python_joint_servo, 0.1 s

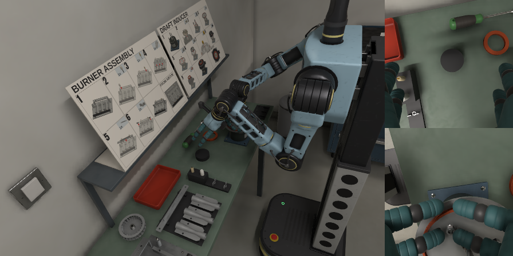R joints 48 16 -75 103 51 -95 87, 367 23 87, 2 7 -100, 99 -16 0, 8, tips 19 -12 109, 19 12 109, -19 12 108, -19 -12 109. L joints 1 -6 -3 134 0 -107 78, 447 186 185, 48 -12 -87, -25 -97 0, 112, tips 19 66 131, 19 -66 131, -19 -66 131, -19 66 132. Torso joints 782. Base. Camera 49 920 876, 42 -66 -62, -89 -44 -13
right.servo_j([0.843, 0.278, -1.305, 1.797, 0.889, -1.659, 1.520])
right.gripper.move(0.008)
right.move_thumb(0.019, -0.012, 0.109)
right.move_index(0.019, 0.012, 0.109)
right.move_middle(-0.019, 0.012, 0.108)
right.move_ring(-0.019, -0.012, 0.109)
left.servo_j([0.026, -0.108, -0.053, 2.342, 0.004, -1.860, 1.353])
left.gripper.move(0.112)
left.move_thumb(0.019, 0.066, 0.131)
left.move_index(0.019, -0.066, 0.131)
left.move_middle(-0.019, -0.066, 0.131)
left.move_ring(-0.019, 0.066, 0.132)
torso.move(0.782)
base.move(0.000, 0.000, 0.000)

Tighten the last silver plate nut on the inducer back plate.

right.servo_j([0.940, 0.303, -1.400, 1.806, 1.019, -1.604, 0.924])
right.gripper.move(0.010)
right.move_thumb(0.019, -0.013, 0.109)
right.move_index(0.019, 0.013, 0.109)
right.move_middle(-0.019, 0.014, 0.109)
right.move_ring(-0.019, -0.014, 0.109)
left.servo_j([0.028, -0.108, -0.053, 2.341, 0.004, -1.862, 1.353])
left.move_ring(-0.019, 0.066, 0.131)
